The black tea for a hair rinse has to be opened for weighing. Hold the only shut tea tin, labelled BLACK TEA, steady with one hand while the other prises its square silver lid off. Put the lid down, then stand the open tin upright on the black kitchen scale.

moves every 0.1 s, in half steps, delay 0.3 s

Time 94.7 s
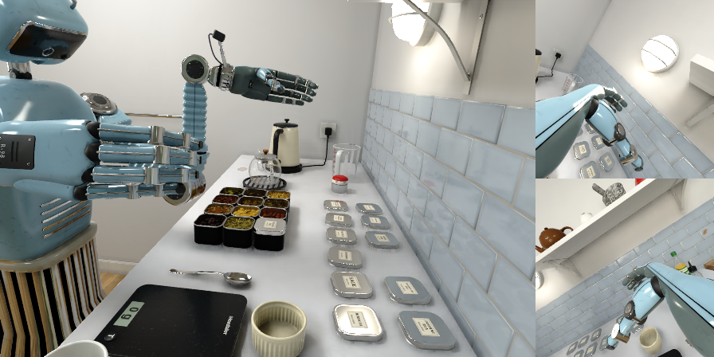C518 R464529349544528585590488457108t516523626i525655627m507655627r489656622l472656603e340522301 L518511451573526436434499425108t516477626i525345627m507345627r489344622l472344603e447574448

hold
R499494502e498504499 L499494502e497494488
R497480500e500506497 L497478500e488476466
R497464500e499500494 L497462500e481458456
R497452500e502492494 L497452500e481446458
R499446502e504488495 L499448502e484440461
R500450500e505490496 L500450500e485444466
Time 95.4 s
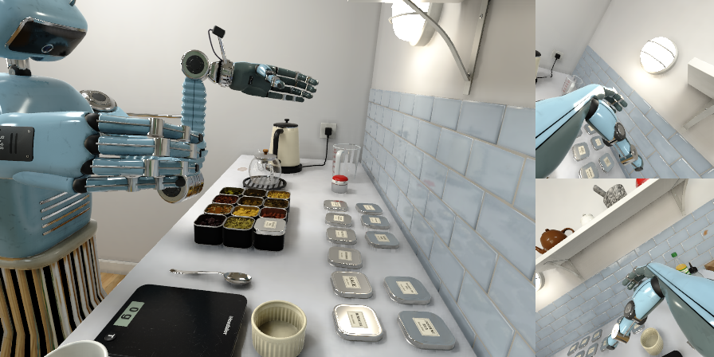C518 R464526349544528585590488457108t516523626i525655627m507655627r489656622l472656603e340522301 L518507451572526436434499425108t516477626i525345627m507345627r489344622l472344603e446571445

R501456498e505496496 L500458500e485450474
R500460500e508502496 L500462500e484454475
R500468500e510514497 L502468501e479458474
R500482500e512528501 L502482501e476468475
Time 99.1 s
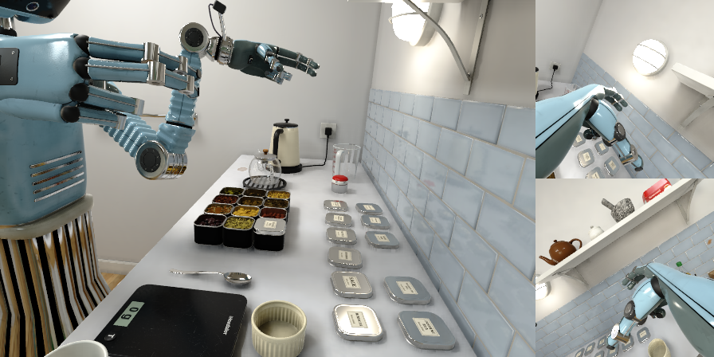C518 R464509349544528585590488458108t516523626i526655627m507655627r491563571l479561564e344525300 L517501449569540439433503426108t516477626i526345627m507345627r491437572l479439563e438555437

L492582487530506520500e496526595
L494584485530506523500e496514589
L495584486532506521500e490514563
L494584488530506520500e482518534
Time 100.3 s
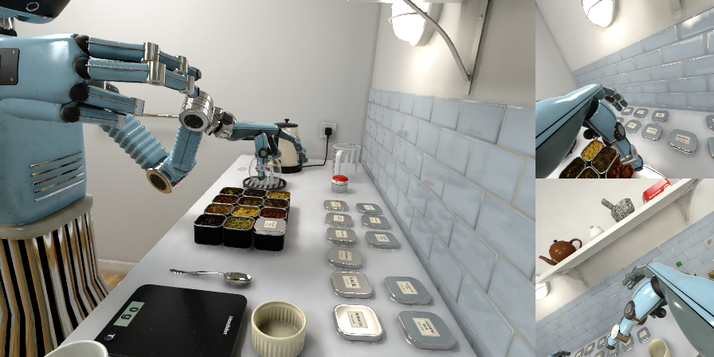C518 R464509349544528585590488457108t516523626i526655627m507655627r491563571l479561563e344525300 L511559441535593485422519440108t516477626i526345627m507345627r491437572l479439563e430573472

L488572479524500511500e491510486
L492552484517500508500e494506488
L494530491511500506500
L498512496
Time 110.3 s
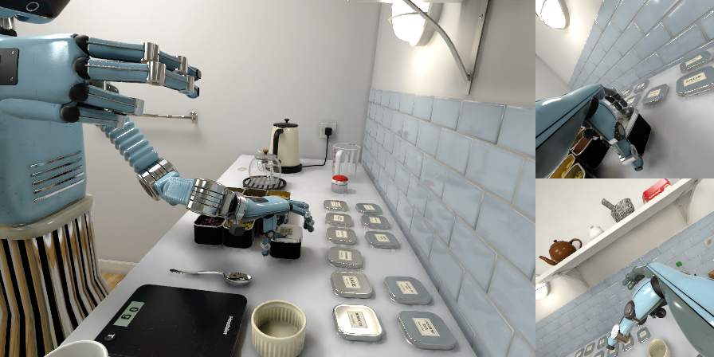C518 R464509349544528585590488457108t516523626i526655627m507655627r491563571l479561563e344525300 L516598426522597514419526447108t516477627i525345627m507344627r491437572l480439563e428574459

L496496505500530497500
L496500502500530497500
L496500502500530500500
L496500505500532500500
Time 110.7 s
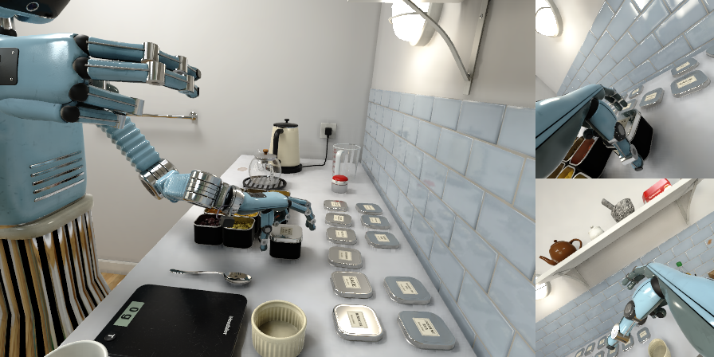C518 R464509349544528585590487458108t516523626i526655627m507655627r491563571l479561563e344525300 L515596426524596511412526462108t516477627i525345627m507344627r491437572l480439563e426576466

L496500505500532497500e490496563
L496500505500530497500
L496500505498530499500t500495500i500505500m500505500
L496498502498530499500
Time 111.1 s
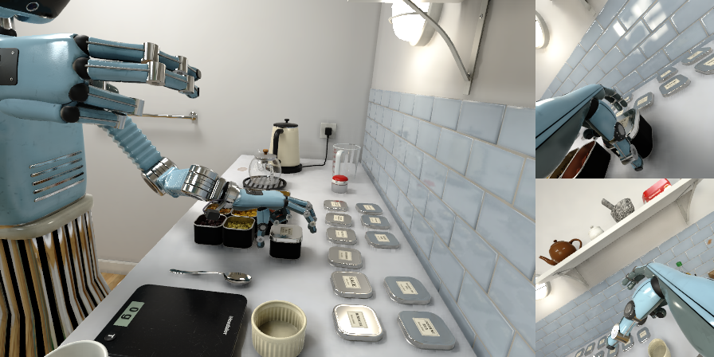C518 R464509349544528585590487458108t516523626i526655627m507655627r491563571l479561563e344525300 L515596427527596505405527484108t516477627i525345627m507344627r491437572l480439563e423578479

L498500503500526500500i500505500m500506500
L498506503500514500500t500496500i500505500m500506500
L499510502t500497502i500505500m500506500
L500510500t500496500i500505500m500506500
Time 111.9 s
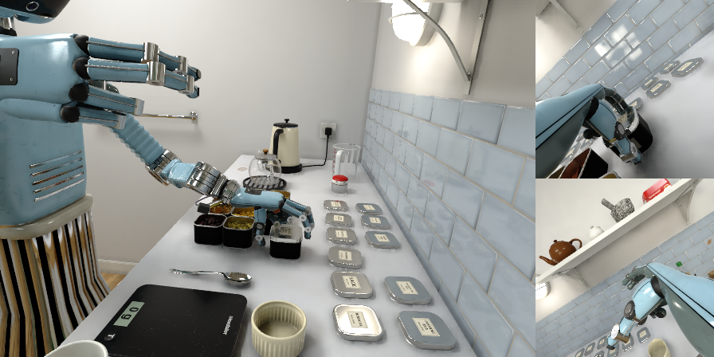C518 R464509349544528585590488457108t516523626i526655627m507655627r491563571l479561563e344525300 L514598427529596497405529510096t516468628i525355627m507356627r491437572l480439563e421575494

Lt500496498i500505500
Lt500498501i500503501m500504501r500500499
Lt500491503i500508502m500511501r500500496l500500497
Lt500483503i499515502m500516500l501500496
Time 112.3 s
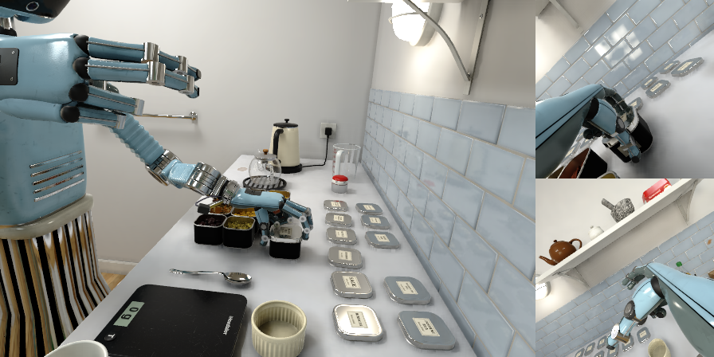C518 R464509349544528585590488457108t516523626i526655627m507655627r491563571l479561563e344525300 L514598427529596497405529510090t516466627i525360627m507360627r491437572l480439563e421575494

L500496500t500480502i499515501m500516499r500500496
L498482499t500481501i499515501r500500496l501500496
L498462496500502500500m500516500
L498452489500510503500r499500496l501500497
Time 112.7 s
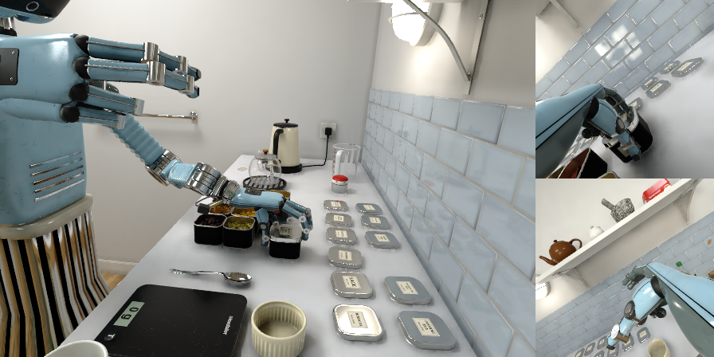C518 R464509349544528585590487457108t516523626i526655627m507655627r491563571l479561563e344525300 L514598427529596497405529510084t516463629i525362628m507362627r491437568l480439560e421575494

L497452478501520508500r499500496l500500497e536464519
L494452468503528510500
L490452460504532511500t501483501r500500496l500500497
L484454455503534512500
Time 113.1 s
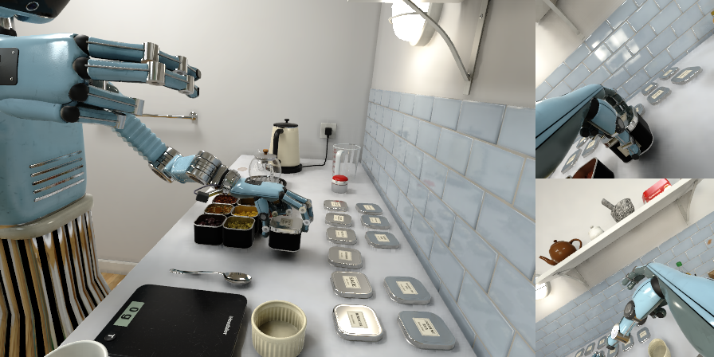C518 R464509349544528585590487457108t516523626i526655627m507655627r491563571l479561563e344525300 L513591425527596496405527515083t516462629i526362628m507362628r491437564l480439556e423573495

R500502500 L481460456502536511500r500499497l500499497
R502516504497498500500 L479472462501536508500
R505534506494496501500 L477482468500536503500
R510558507492496504500 L474488468500536500500m499516499r499498498
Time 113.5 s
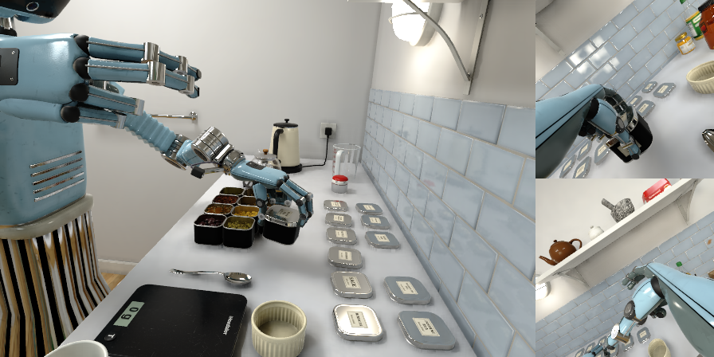C518 R464509349544528585590487457108t516523626i526655627m507655627r491563571l479561563e344526300 L511582417518598494408519535083t516462629i526362628m507362628r491438561l479439553e432563498

R513576510489494504500 L471494468499536502500
R515586514488492503500 L471496468499536502500
R516592515488492503500 L471498468499536502500
R516596515486492505500 L470502467500536500500
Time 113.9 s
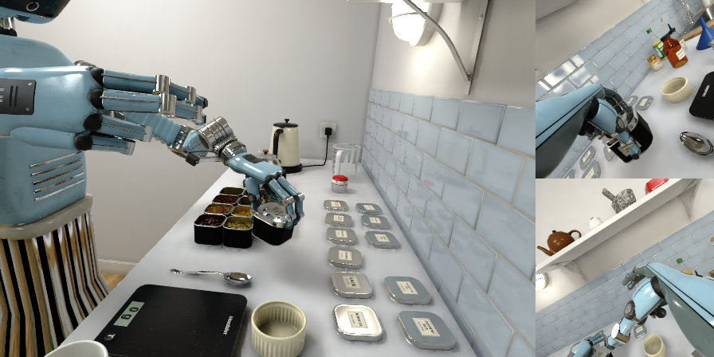C518 R466519351541533585591487461108t516523626i526655627m507655627r491563571l479561563e344527300 L504577408513599491423516562083t516462629i526362628m507362628r490436558l478438551e436556501

R516596515486492505500 L468502466498536499500
R516596512486494505500 L468504466497536500500
R516596512486494505500 L469506464499536502500
R518596513486492505500 L469508462496536499500
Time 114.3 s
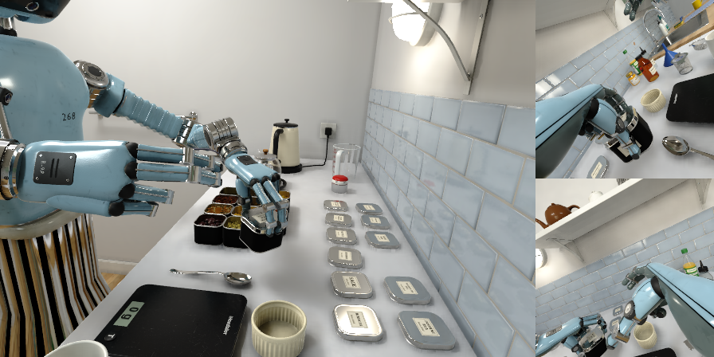C518 R469541354535542584594486468108t516523626i526655627m507655627r491563571l479561563e348533300 L497577400510599488443516581083t516462629i525362628m506362628r490435558l478438551e439551503

R518596516484492505500 L468512459491536498500
R518590519486494505500 L468516459488534499500
R519584524490496503500 L470516457488534499500
R521576528493498502500 L471516458491532498500
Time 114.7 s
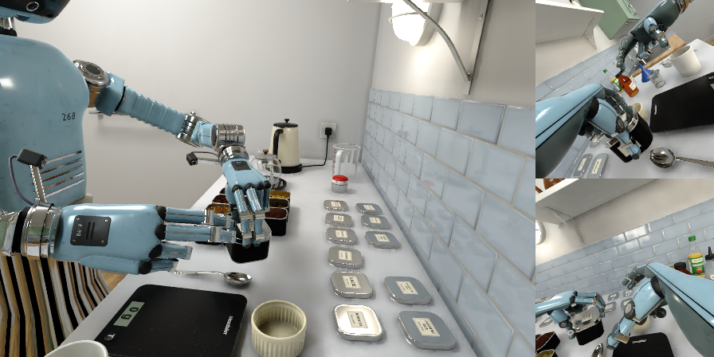C518 R473560356529550581596486474108t516523626i526655627m507655627r491563571l479561563e353540301 L491578393507599484465517592083t516462629i525362628m506362628r490435557l478438551e443547501

R521568528 L475514464491530498500
R516550525 L480510473493522500500
R512532521 L486508482496514499500
R506516512 L492504491
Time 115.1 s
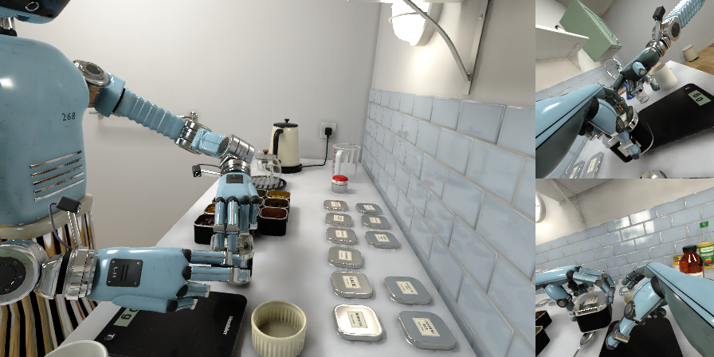C518 R478581362525557578597486479108t516523626i526655627m507655627r491563571l479561563e360551305 L483582382502597475493525596083t516462629i525362628m506362628r490435557l478438551e444550494

L497500498500502500500
hold
hold
hold
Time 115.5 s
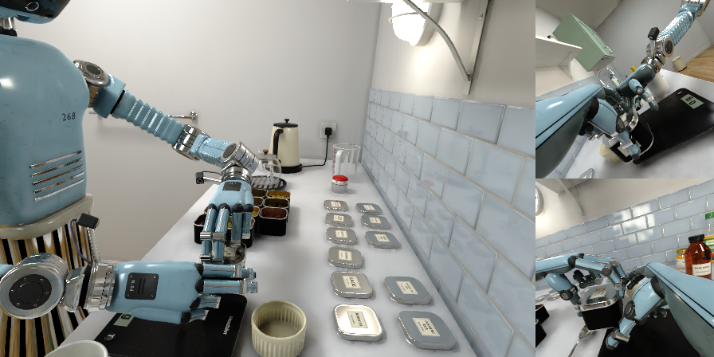C518 R480588366525557578597486479108t516523626i526655627m507655627r491563571l479561563e363559310 L481584378500596472502528596083t516462629i525362628m506362628r490435557l478438551e444554489

hold
hold
hold
hold
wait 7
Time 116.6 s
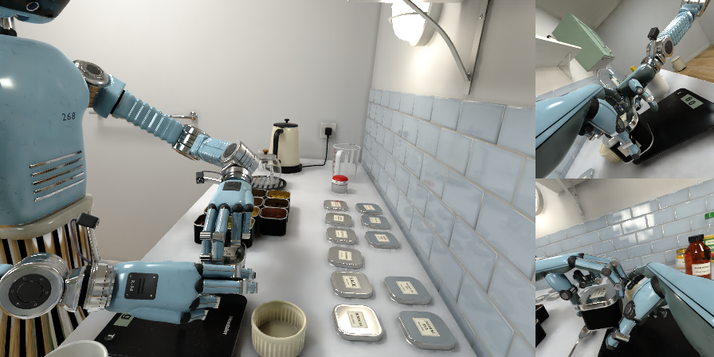C518 R480588366525557578597486479108t516523626i526655627m507655627r491563571l479561563e363559310 L481584378500596472502528596083t516462629i525362628m506362628r490435557l478438551e444554489

hold
hold
hold
hold
hold
Lt500483500i498516501m501516499
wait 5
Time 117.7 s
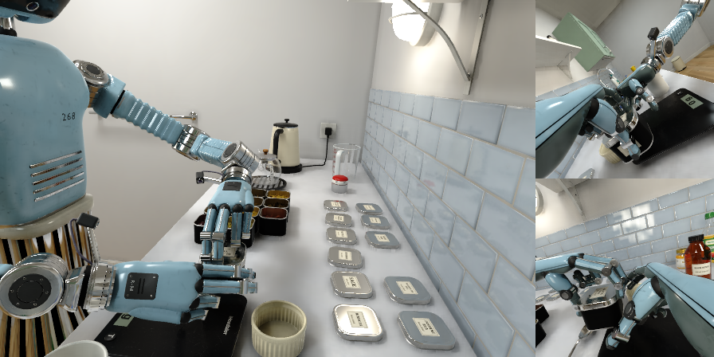C518 R480588366525557578597486479108t516523626i526655627m507655627r491563571l479561563e363559310 L481584378500596472502528596084t516463628i525362628m507362628r490435557l478438551e444554489

hold
hold
hold
hold
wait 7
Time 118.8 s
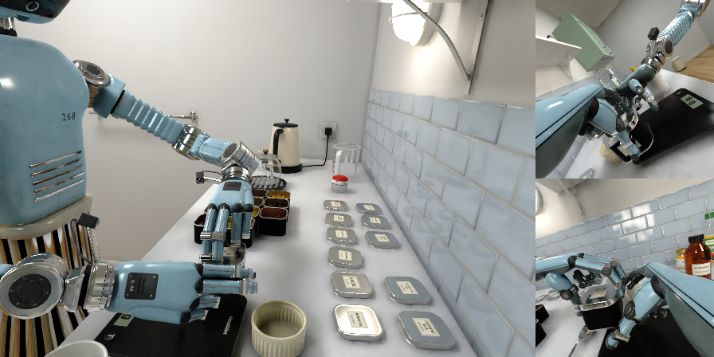C518 R480588366525557578597486479108t516523626i526655627m507655627r491563571l479561563e363559310 L481584378500596472502528596085t516463627i525362628m507362628r490435557l478438551e444554489

hold
hold
hold
hold
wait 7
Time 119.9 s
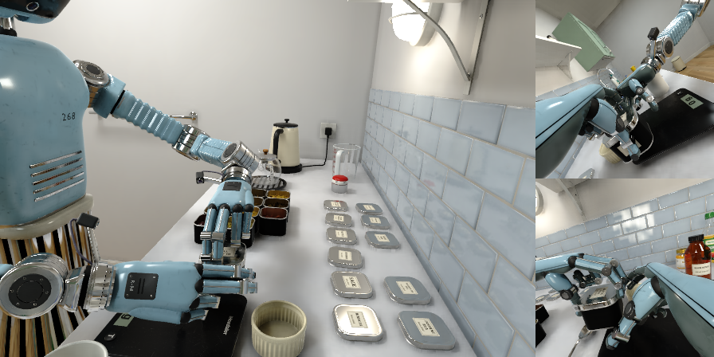C518 R480588366525557578597486479108t516523626i526655627m507655627r491563571l479561563e363559310 L481584378500596472502528596085t516463627i525362628m507362628r490435557l478438551e444554489

hold
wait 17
R502502514
R505506526t500505500i500495500m500495500
R504506531
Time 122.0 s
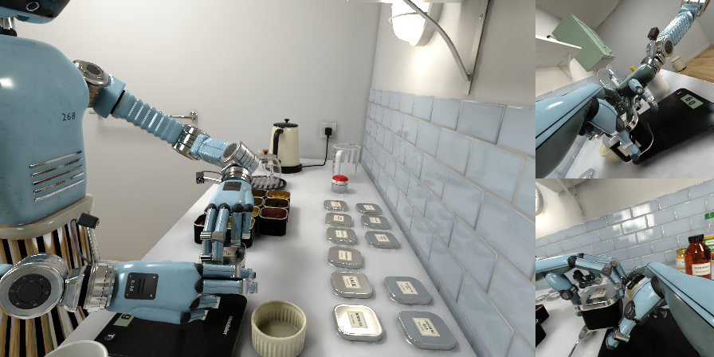C518 R480588366525557578597486479108t516523626i526655627m507655627r491563571l479561563e363559310 L481584378500596472502528596085t516463627i525362628m507362628r490435557l478438551e444554489

R504504528t500505500i500495500m500495500 Lt500481502i500515501
R502502524t500504501i500495500m500495500e506516512
R500502520t500504502i500495500m500495500
R500500513t500504500i500495500m500495500
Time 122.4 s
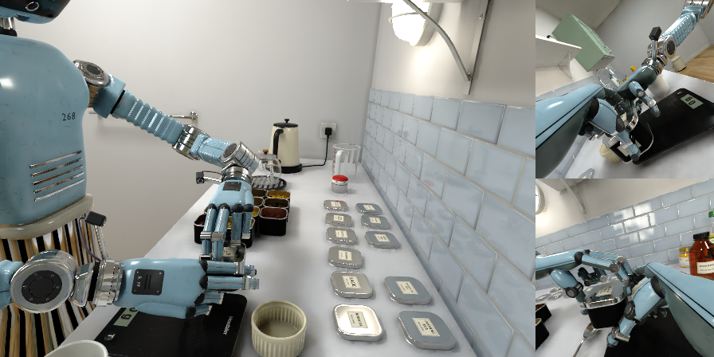C518 R481589370525557578597486479108t516527626i526651627m506651627r491563571l479561563e364563313 L481584378500596472502528596085t516463627i525362628m507362628r490435557l478438551e444554489

Rt500506499i500495500m500495500
Rt500505499i500495500m500495500
Ri500494500m500495500
Ri500494500m500495500
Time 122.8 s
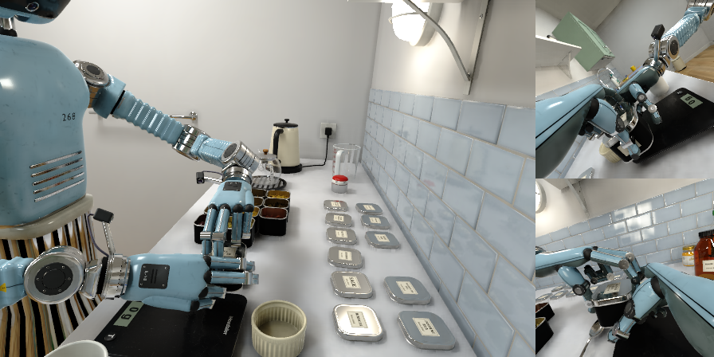C518 R481589374525557578597486479098t516531628i526646627m506646627r491563571l479561563e365566316 L481584379500596472502528596084t516462628i526362628m507362628r490435557l478438551e444554489

Ri500499500m500495500
Rt500503499m500495500
Rt500503500m501500500
Rt500505500
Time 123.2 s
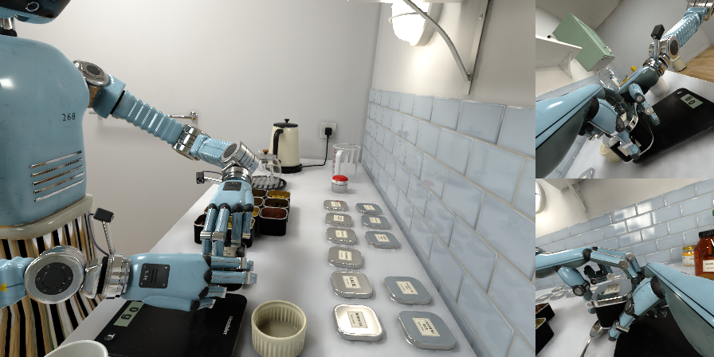C518 R481589374525557578597486479090t516534628i525641627m506640627r491563571l479561563e365566316 L481584379500596472502528596084t516462628i526362628m507362628r490435557l478438551e444554489

R498500506t500499500i500499501m500499500
Rt500505501i500493501m500493500r500500498l501500498
Rt500512502i500486502m500487500r500500496l501500496
Rt500520502i499483502m500483500
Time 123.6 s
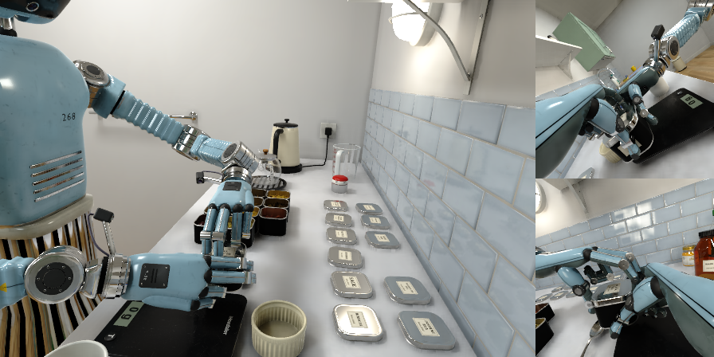C518 R481589374525557578597486479086t516537627i525641627m507639627r491563571l479561563e365566316 L481584379499596472502528596084t516462628i526362628m507362628r490435557l478438551e444554489

Rr499500496l501500496
Rt500519500i499484501m500484499r499500496l501500497
Rt500518500l501500497
Rm500483499r500500496l501500497
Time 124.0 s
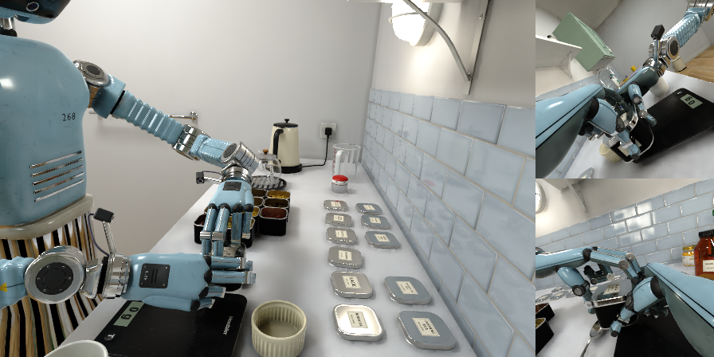C518 R481589374525557578597486479080t516541628i525638627m507636627r491563568l480561560e365566316 L481584379499596472502528596084t516462628i526362628m507362628r490435557l478438551e444554489

Rr500500496l500500497
L500496497498500499500
Rt501518501r499500497l500500497 L500494497496500499500
L499490494493502500500
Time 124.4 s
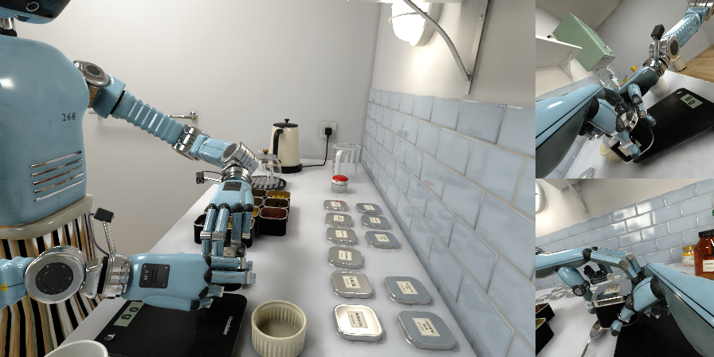C518 R481589374525557578597486478080t516541628i525638627m507636627r491562564l479561556e365566316 L481584379500596472502528596084t516462628i526362628m507362628r490435557l478438551e444554489

Rr499501498l501501497 L499488494493502500500
L499484494493500500500
L498482496493500500500
Rt500520501i499483501r500502499l500501499 L500482497493500500500
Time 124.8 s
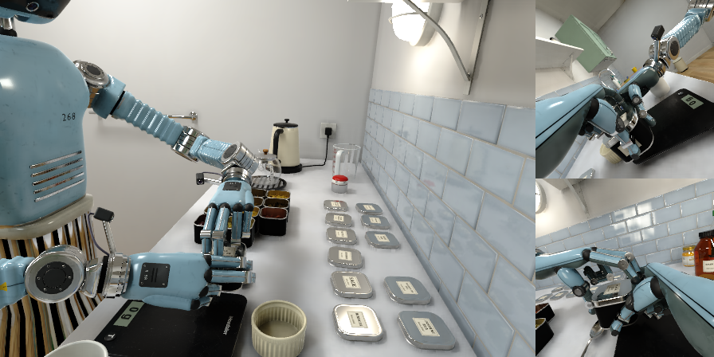C518 R482589374526557578597486479079t516541628i525638627m507636627r490562560l479561553e365566316 L481584379500595469502531595084t516462628i526362628m507362628r490435557l478438551e443555489

L500486497
L500486500500500500500
L499482502503500500500
L499480504504500501500
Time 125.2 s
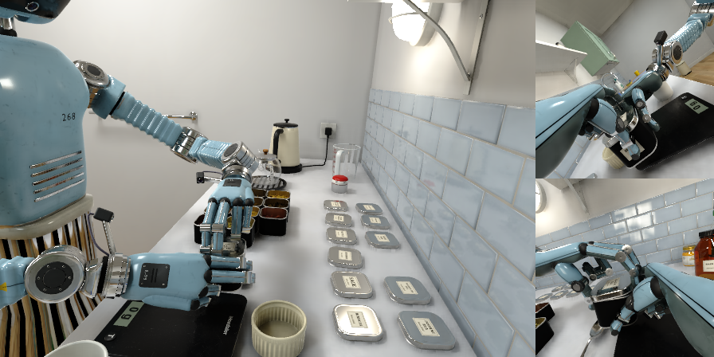C518 R481589374525557578597486479079t516542628i525638627m507636627r490563559l478562551e365566316 L481581378500594465502535594084t516462628i526362628m507362628r490435557l478438551e442556489

L498478509504500501500t501482501i498516501m500516498e514472511
L499478514507500500500e512470514
L500480517507500500500e508476513
L500484513506502499500
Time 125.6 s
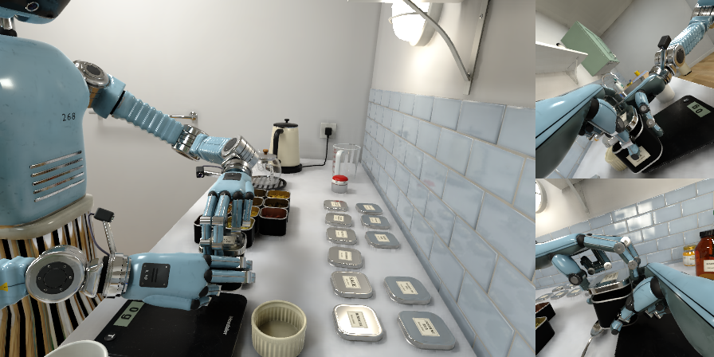C518 R481589375525557578597486479078t515543629i525638627m507637627r490564558l478563551e365566316 L481578379500594466502534594084t516462628i526362628m507361628r490435557l478438551e443554490

hold
L499498502500500500500
hold
hold
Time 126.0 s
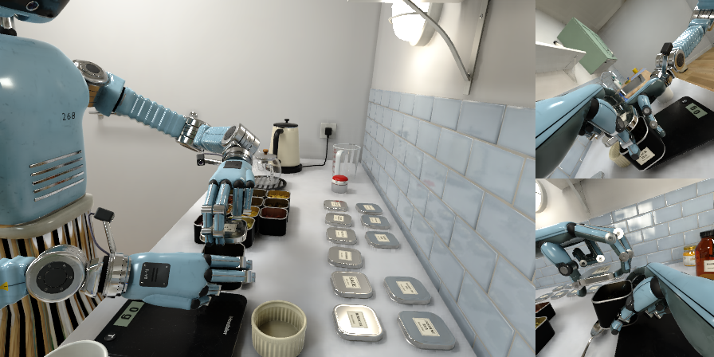C518 R481589375525557578597486479078t515543629i525638627m507637627r490564558l478563551e365566316 L481573382500596471502529596084t516462628i526362628m507361627r490435557l478438551e446548493

hold
hold
L500500500
hold
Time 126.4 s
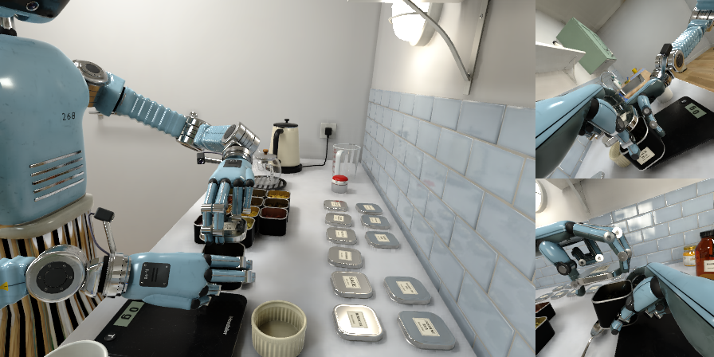C518 R481589375525557578597486479078t515543629i525638627m507637627r490564558l478563551e365566316 L481573382500596471502529596084t516462628i526362628m507361627r490435557l478438551e446548493

hold
hold
hold
hold
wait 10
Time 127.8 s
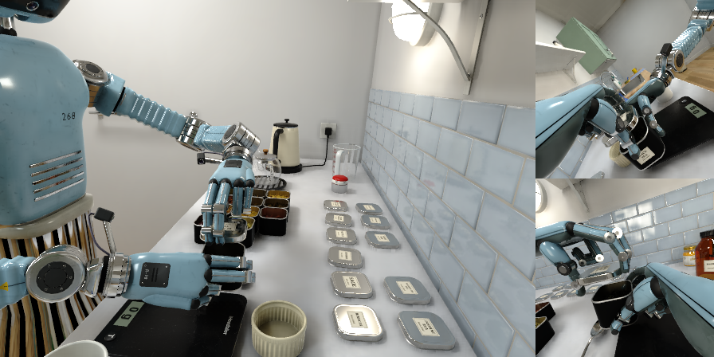C518 R481589375525557578597486479078t515543629i525638627m507637627r490564558l478563551e365566316 L481573382500596471502529596084t516462628i526362628m507361627r490435557l478438551e446548493

hold
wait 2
Lt502482501i498516501
hold
hold
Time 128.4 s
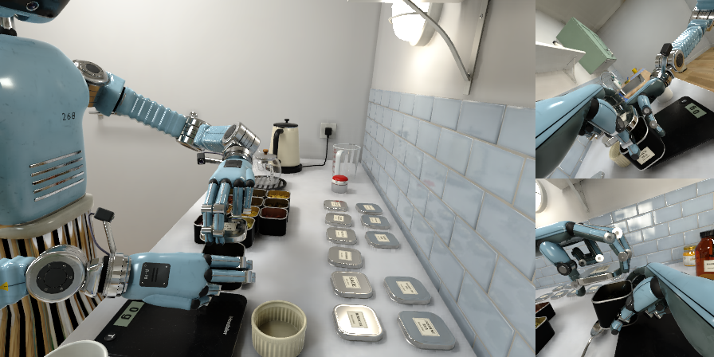C518 R481589375525557578597486479078t515543629i525638627m507637627r490564558l478563551e365566316 L481573382500596471502529596084t516462628i526362628m507361627r490435557l478438551e446548493

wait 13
Lt499482501
hold
hold
hold
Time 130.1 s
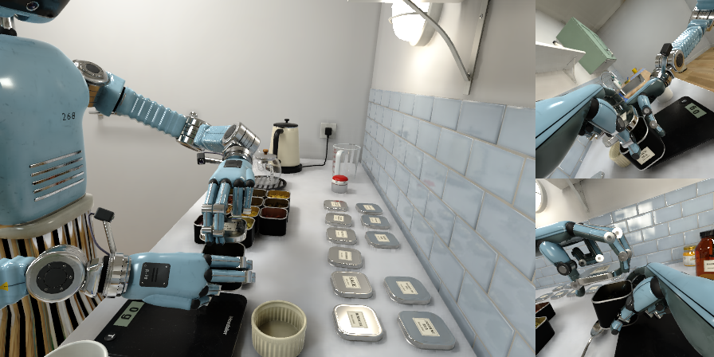C518 R481589375525557578597486479078t515543629i525638627m507637627r490564558l478563551e365566316 L481573382500596471502529596085t517462628i525361628m507361627r490435557l478438551e446548493

hold
hold
hold
hold
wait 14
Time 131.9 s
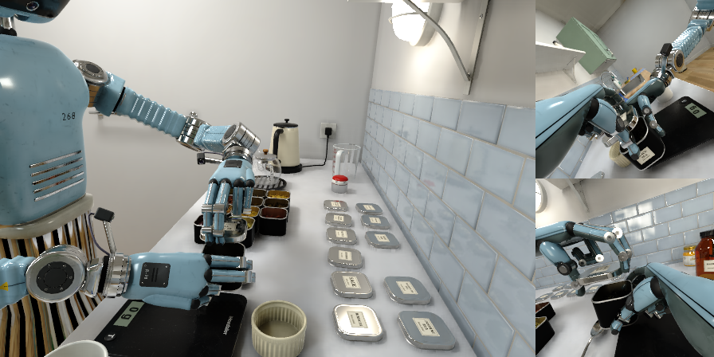C518 R481589375525557578597486479078t515543629i525638627m507637627r490564558l478563551e365566316 L481573382500596471502529596085t516462628i525361628m507361627r490435557l478438551e446548493

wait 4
L500498503
L502494517
L506488532
L518486546502494501500
L534488551503488502500
L552492544508480503500
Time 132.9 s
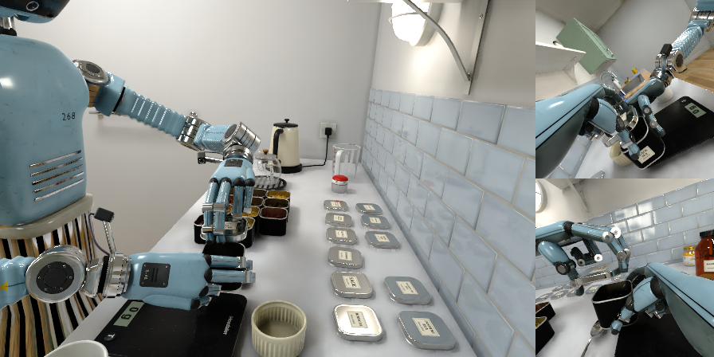C518 R481589375525557578597486479078t515543629i525638627m507637627r490564558l478563551e365566316 L481573384500596471502529596085t516462628i525361628m507361627r490435557l478438551e445548494

L562500534512472504500
L570504527512468504500
L575508524510468503500
L567520520510468503500e514476495
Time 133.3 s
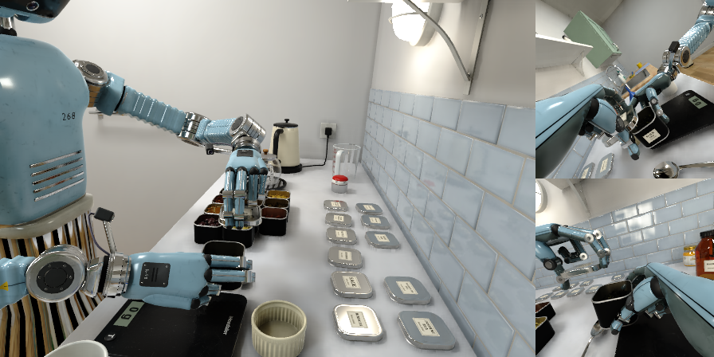C518 R481589375525557578597486479078t515543629i525638627m507637627r490564558l478563551e365566316 L487570393501596473495527596085t516462628i525361628m507361627r490435557l478438551e444545500

L557532518510468503500
L544546515510468503500
L533560512512468504500
L524570508510468503500
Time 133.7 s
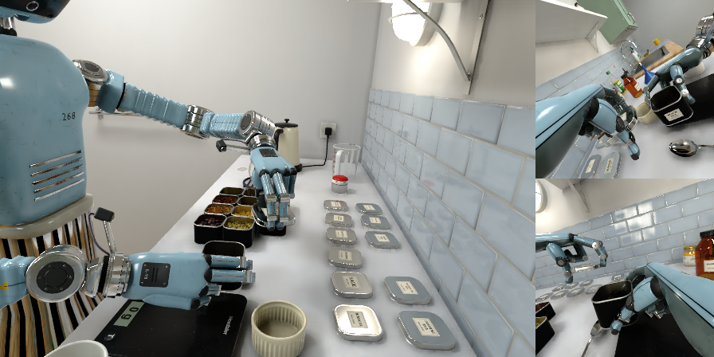C518 R481589375525557578597486479078t515543629i525638627m507637627r490564558l478563551e365566316 L505573399502599483469517593085t516462628i525361628m507361627r490435557l478438551e447539500

L515576506510468503500
L509568504510472503500
L506554502509476502500
L504540501506484499500
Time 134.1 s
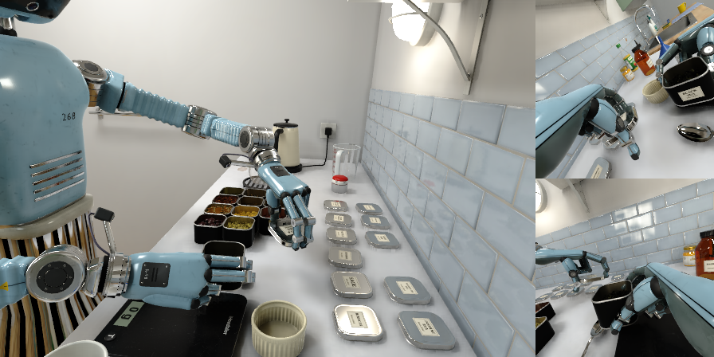C518 R481589375525557578597486479078t515543629i525638627m507637627r490564558l478563551e365566316 L513586403502600492446508584085t516462628i525361628m507361627r490435557l478438551e448540498

L502530501503492500500
L500526500502496501500
L499526502
L500524503
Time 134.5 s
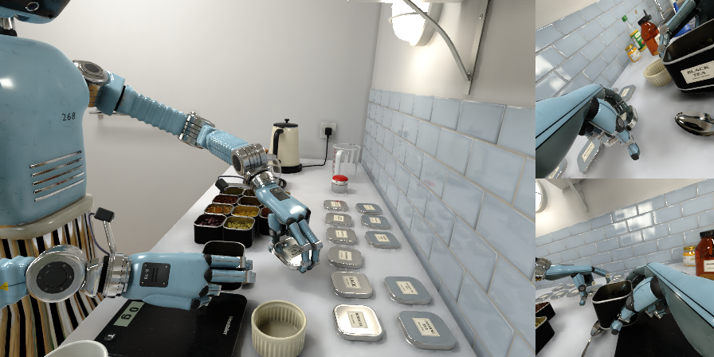C518 R481589375525557578597486479077t515543629i525638627m507637627r490564558l478563551e365566316 L515598404501600498432502573085t516462628i525361628m507361627r490435557l478438551e446546494

L500522500t501486502i499512501m500513500
L500512500t500495501i500504501m500504500
Lt500501501i500499500m500499500
Lt500502501i500497500m500497500
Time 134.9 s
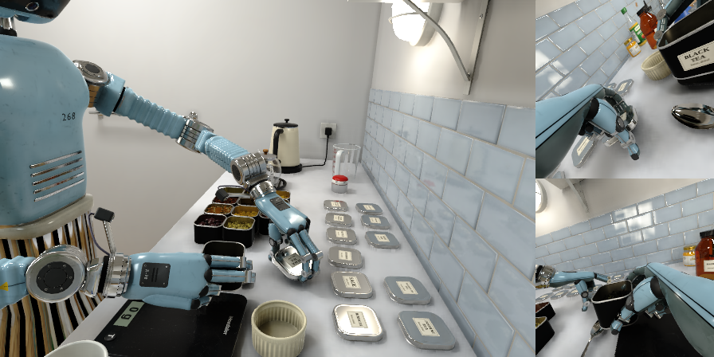C518 R481589375525557578597486479077t515543629i525638627m507637627r490564558l478563551e365566316 L515604404500600499431501572085t516462628i525361628m507361627r490435557l478438551e445549492

Lt500505499i500495500m500495500
L498500499t500512498i500487500m500484500r500501506l501502504
Lt500514497i500487500r500501505l501501507
Lt500509499m500491500r500501510l501501505
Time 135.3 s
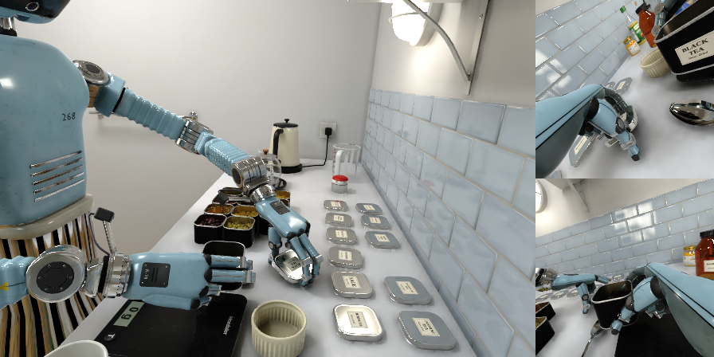C518 R481589375525557578597486479077t515543629i525638627m507637627r490564558l478563551e365566316 L516606404500600499431501572088t516464628i525359627m507359627r490435557l478438551e445550492

Lr500500505l501500503
Lr500499505l501500502
Lr500500503l501500502
Lr500500503l501500502
